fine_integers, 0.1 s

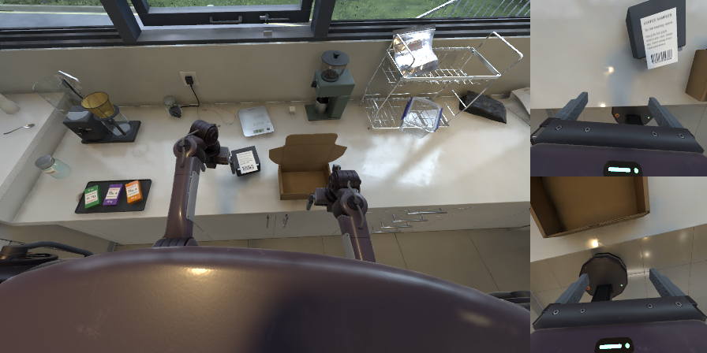R 398 -197 140, 0 0 -100, 0 -100 0, 110. L 512 220 179, 0 0 -100, 0 -100 0, 110. Base. Camera 121 2 839, 49 4 -87, 8 -100 0
39835,-19698,14033,-31396,-2,35,11000,51233,22010,17853,-31393,1,34,11000,0,0,0

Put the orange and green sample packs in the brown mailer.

39817,-19606,14061,-31416,0,16,11000,51216,22100,17839,-31395,-1,26,11000,882,4908,315
